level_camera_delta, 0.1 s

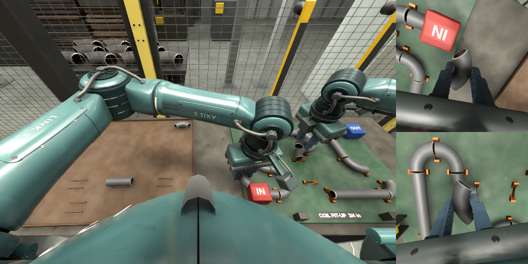R 349 384 293, 16 99 4, 23 0 -97, 28. L 123 384 180, 0 100 -1, -99 0 -17, 28. Base. Head 0 49. Camera 471, 0 75 66, 100 0 0

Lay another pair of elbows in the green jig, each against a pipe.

R543504508500483500473 L548504482501476500473 B500500500
